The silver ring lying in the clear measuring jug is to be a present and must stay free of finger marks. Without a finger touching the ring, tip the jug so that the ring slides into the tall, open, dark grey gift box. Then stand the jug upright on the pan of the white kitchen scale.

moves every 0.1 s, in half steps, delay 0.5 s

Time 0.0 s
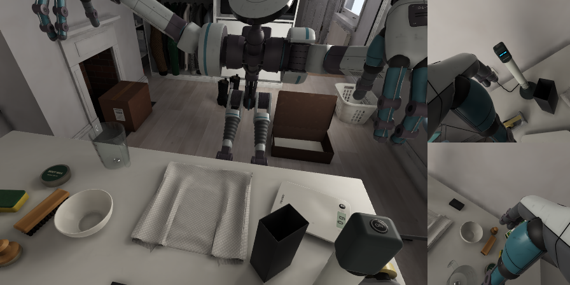C538 R412534410500600501481501402119t521486652i530630654m506630655e391518541 L571551339500600501518499598119t522514652i530370654m506370654e661556413

hold
Lt500502500i500497499m500499500
R500500500 Lt500510496i500488494m500493496
Lt499519490i500478486m500483489
L500500500t501524485i500475480m500479486
Lt499521483i500481483m500480484
Lt501513488i500491491m500489490
Lt502506493i500495495m500491491
Lt500502496i500498497
Lt499500499i500501500m500499500
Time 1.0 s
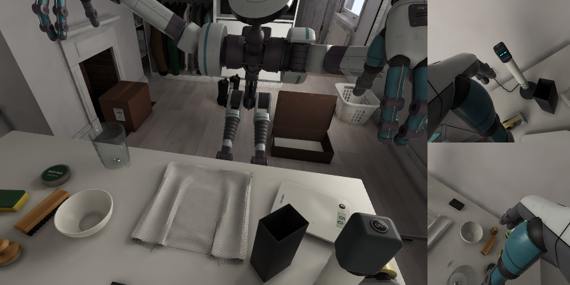C538 R412533410500600501481501402119t521486652i530630654m506630655e391518541 L571551339500600501518499598119t521527646i530356646m506359648e661556414

L489500505t499496503i500507506m500506506
L471502514501500502500t500493507i500510509m500510509
L451504523500500504500t500490509i500512510m500511509
L439506530501502506500t500489508i500510508
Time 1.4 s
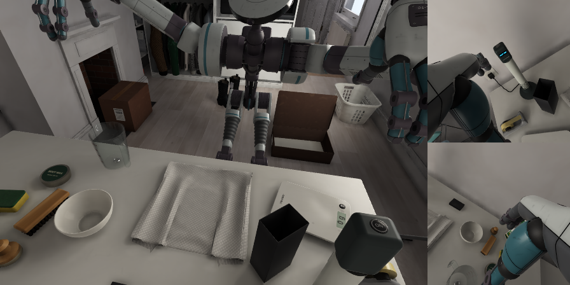C538 R412534410500600501481501402119t521486652i530630654m506630655e391518541 L571551339500600501518499598119t523544631i530341631m506341632e661556414

L427506537501502506500t500490507i500504504m500505504e472496484
L418508542502502508500t500494505i500499500m500499500e467494483
L411510545502502508500t500499501i500503501m500502501e458496478
L410512543502502508500t500507496i500502502e456498477
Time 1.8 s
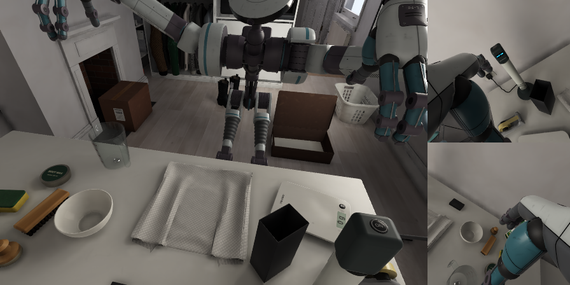C538 R412533410500600501481501402119t521486652i530630654m506630655e391518540 L565551341498600501518500598119t521538636i530350640m506349641e659556412

L408514544502502508500t500503498m500503503e454496478
L411516545503502507500t500499500m500502502e452496479
L411516545502502508500i500501500
L410516543503502510500t500496502
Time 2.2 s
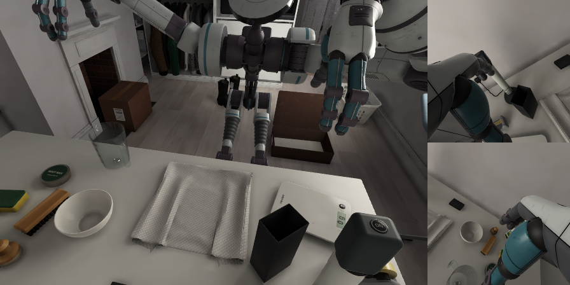C538 R412533410500600501481501402119t521486652i530630654m506630655e391518540 L548553350493600501519500598119t522528644i530354643m506353643e651555408

L408518544503502510500t500492503i500507502m500504501
L410520543502500508500t500499501i500499500m500501500e444500480
L411520545502500508500i500498499m500499500e440498482
L411520545502502508500e443504483
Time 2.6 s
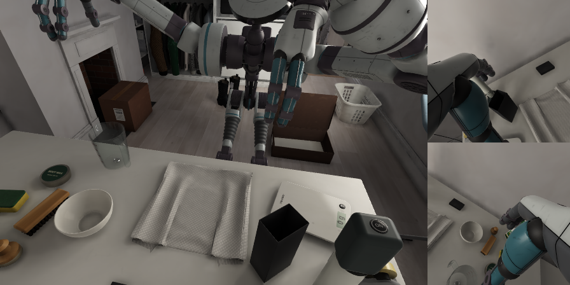C538 R412534410500600501481501402119t521486652i530630654m506630655e391518540 L530556359489599503520500598119t522530642i530356645m506356646e644555405

L413526544502502508500m500499500e439510483
L412524543503502510500e435508485
L412524543503502510500e436508487
L413526544502502508500e435506489
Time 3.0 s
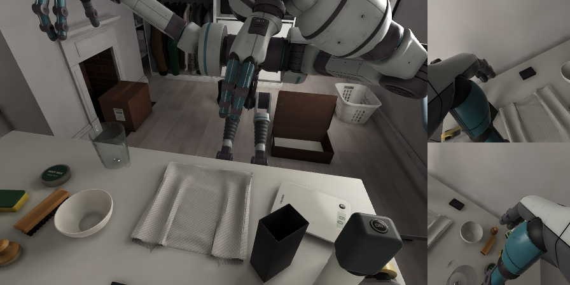C538 R412533410500600501481501402119t521486652i530630654m506630655e391517541 L507560370482598504521500598119t522526644i530358646m506357646e628555399

L413530544502502508500e433510490
L412530543503502510500e434516492
L413532540503502510500e430518494
L415536541501502511500e431522495
